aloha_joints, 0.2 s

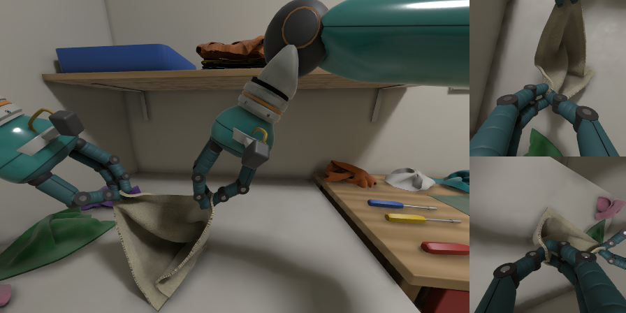R joints 79 38 -64 104 83 -67 -24, 423 56 949, 5 47 -88, -23 86 45, 0, tips 0 -8 146, 12 5 148, -12 4 147. L joints 112 87 -127 128 67 -20 73, 433 225 946, 44 -41 -80, -89 -8 -45, 0, tips 0 4 146, 12 -7 148, -12 -4 148. Torso joints 484. Base. Head 3 17. Camera 201 5 1086, 95 5 -30, 5 -100 0
[1.962, 1.524, -2.209, 2.240, 1.172, -0.349, 1.283, 0.00, 0.000, 0.004, 0.146, 0.012, -0.007, 0.148, -0.012, -0.004, 0.148, 1.379, 0.671, -1.120, 1.815, 1.441, -1.172, -0.412, 0.00, 0.000, -0.008, 0.146, 0.012, 0.005, 0.148, -0.012, 0.004, 0.147, 0.484, 0.000, 0.000, 0.000, 0.052, 0.300]

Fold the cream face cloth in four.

[2.022, 1.537, -2.253, 2.216, 1.406, -0.333, 1.072, 0.00, 0.000, -0.015, 0.136, 0.012, 0.008, 0.141, -0.012, 0.011, 0.140, 1.411, 0.673, -1.124, 1.815, 1.461, -1.200, -0.518, 0.00, 0.000, 0.010, 0.136, 0.012, -0.011, 0.140, -0.012, -0.009, 0.140, 0.484, 0.000, 0.000, 0.000, 0.054, 0.301]
